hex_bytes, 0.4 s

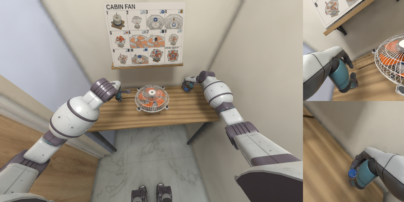R 345 697 715, 0 100 1, -43 -1 90, 31, tips 22 32 153, 34 83 154, 9 84 154. L -213 517 458, -2 99 14, 22 14 -97, 7, tips 24 -39 133, 26 -78 135, 9 -55 93. Base. Head -5 51. Camera 732, 0 78 63, 100 0 0

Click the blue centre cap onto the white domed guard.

80880076E800800800DCA800800800800800800800800800800800800800800800F0B800800800800800800800800800800800800800800
